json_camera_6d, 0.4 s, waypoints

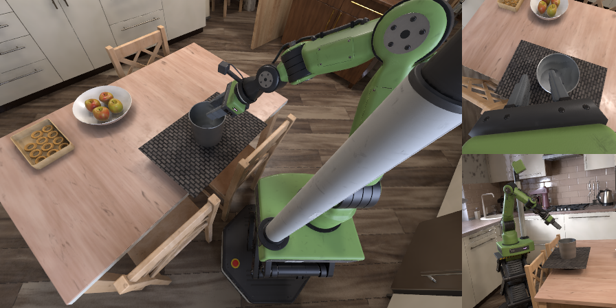R -56 -143 660, -71 20 68, 18 -87 45, 40. Camera 1524, 8 -54 -84
{"arm": {"position": [-0.056, -0.143, 0.660], "rotation": [-0.683, -0.446, -0.578, 0.185, -0.872, 0.454], "gripper": 0.040}}

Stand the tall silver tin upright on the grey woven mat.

{"arm": {"position": [-0.055, -0.143, 0.661], "rotation": [-0.681, -0.443, -0.583, 0.173, -0.871, 0.459], "gripper": 0.040}}
